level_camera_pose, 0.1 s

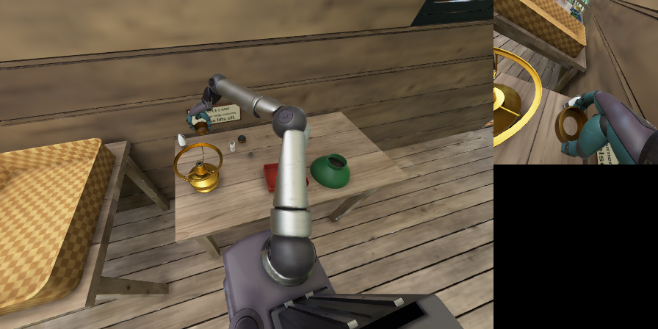R -224 526 644, 0 100 -1, -100 0 5, 66, tips 14 6 125, 24 87 126, 6 87 125, -10 43 56, -22 42 51. Base. Head -17 52. Camera 729, 0 79 61, 100 0 0
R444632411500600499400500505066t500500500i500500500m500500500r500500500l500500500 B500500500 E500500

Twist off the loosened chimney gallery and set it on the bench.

R443641419500600500408500538051t503545490i498477497m500475494l501500500
